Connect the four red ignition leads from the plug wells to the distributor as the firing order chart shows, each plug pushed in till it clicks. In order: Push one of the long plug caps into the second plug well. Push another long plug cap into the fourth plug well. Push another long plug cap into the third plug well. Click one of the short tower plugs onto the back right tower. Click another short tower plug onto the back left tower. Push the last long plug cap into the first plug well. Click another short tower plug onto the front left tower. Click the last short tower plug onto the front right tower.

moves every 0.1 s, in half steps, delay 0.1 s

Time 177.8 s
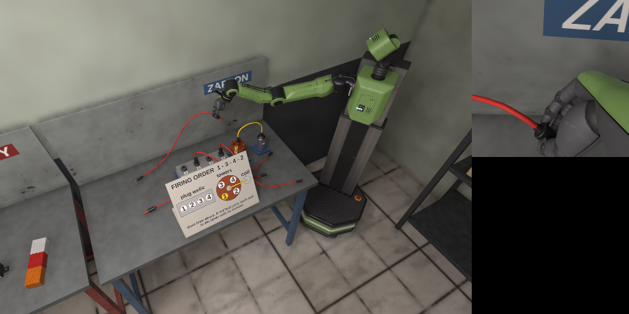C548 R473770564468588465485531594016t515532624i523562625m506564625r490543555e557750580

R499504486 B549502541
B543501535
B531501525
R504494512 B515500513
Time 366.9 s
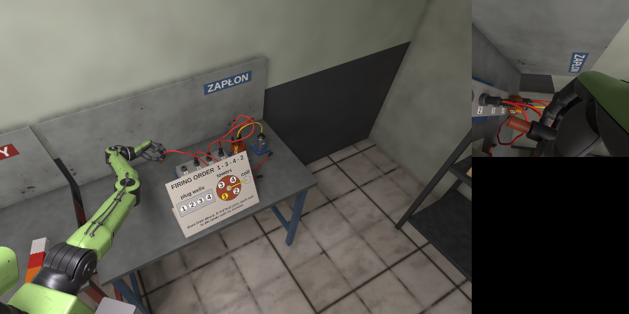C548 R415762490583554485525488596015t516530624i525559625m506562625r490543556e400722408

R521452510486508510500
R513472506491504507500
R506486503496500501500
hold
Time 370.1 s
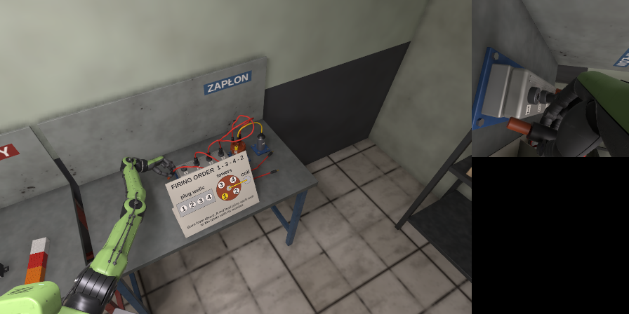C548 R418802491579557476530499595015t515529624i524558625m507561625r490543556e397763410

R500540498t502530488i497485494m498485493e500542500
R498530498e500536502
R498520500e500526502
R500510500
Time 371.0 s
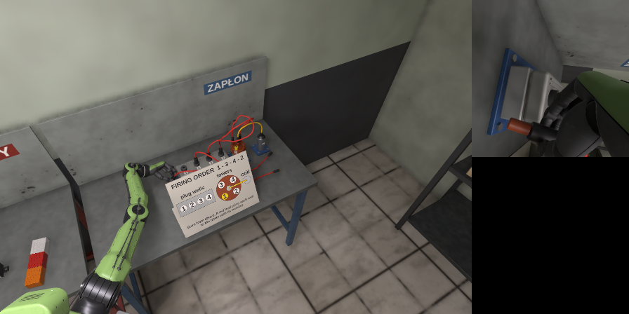C548 R418810491579557476530499595016t514529624i523558625m507562625r490543556e397773410

R506464513504492488500
R509448520507486483500
R514442525508484479500t504530489
R517446531506480479500
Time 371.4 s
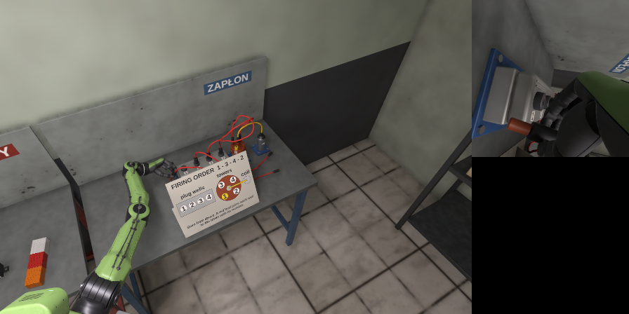C548 R420803494584551482524494597016t514529624i523558625m507562625r490543556e400771410

R522452538504478478500
R528462541502476478500
R529470543499476480500
R528478541497476481500
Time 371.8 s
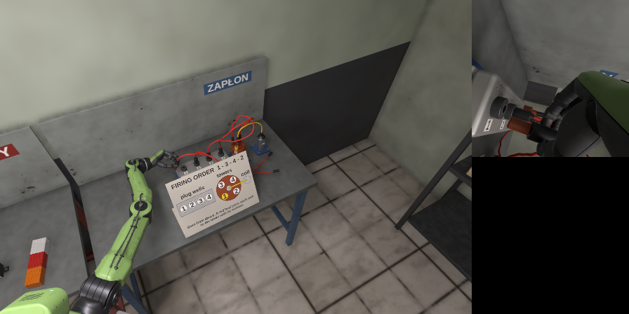C548 R426792504594535500504489599016t515529624i523558625m507561625r490543556e405766411

R523486534495480483500
R518490525494484485500
R513492518496488489500
R507496509
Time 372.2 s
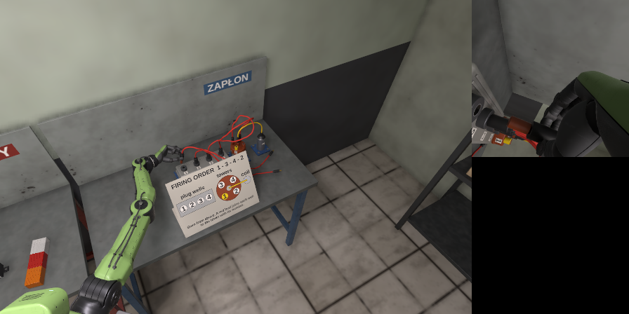C548 R431788511596525511491492599016t515529624i523558625m507561625r490543556e406765411

R502498502500498498500
hold
hold
hold
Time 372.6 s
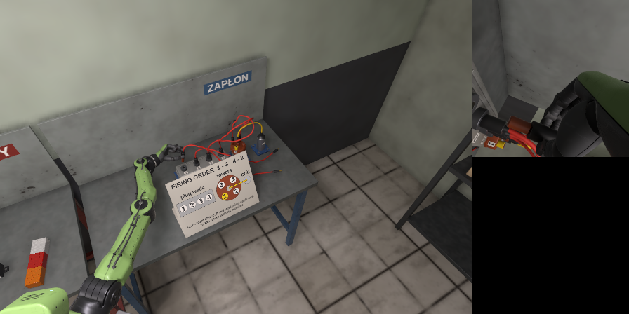C548 R431788512596522514487494599016t515529624i523558625m507561625r490543556e406765411

hold
hold
hold
hold
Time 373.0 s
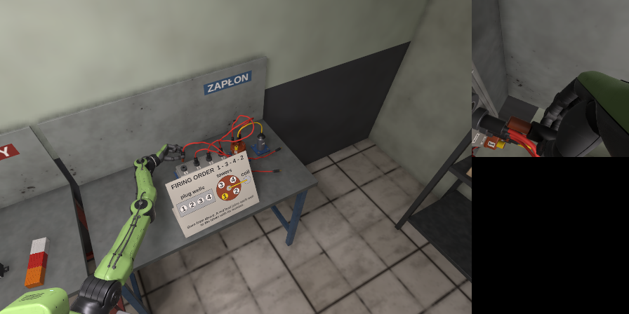C548 R431788512596522514487493599016t515529624i523558625m507561625r490543556e406765411

hold
hold
hold
hold
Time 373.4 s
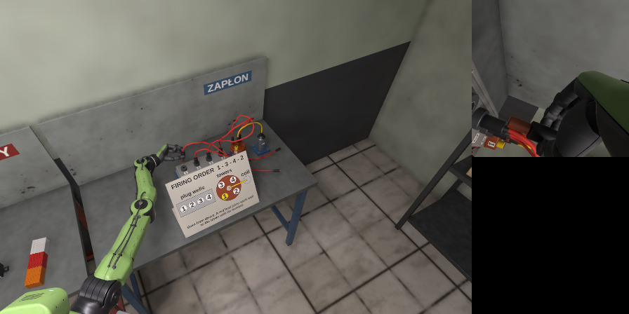C548 R431788512596522514487493599016t515529624i523558625m507561625r490543556e406765411

hold
R496504497505498493500t502531488i498486494
R493512495510494488500t503536484i498483493m499483491
R489524492513490484500t503537483m499482491
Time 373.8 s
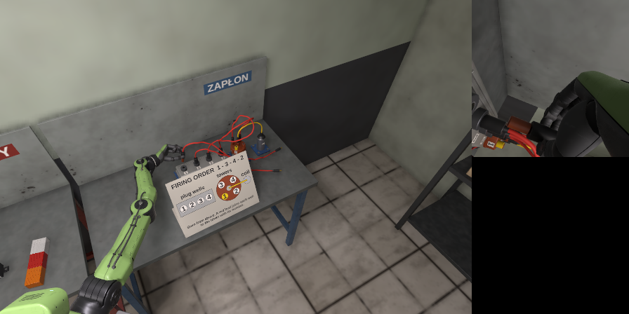C548 R431789512597519516486491599015t515529624i523558625m507561625r490543556e408765411

R489532490513486484500i497483492m498482490
R494536489508486487500t504538483
R497532491504490490500i495484493m496481490
R499524494501492496500
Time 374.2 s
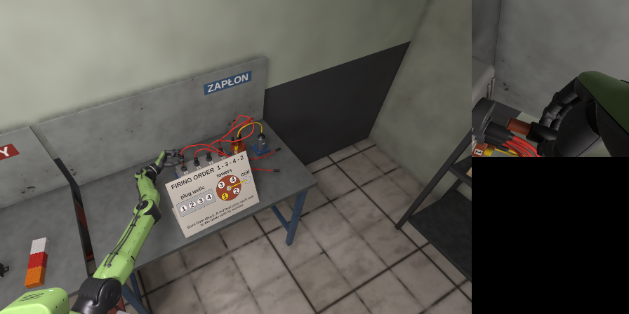C548 R429794511596508525476486596015t514529624i524558625m507561625r490543556e412765410

R501516496
R501506496500498500500
R500504498i498482492m499483491
hold
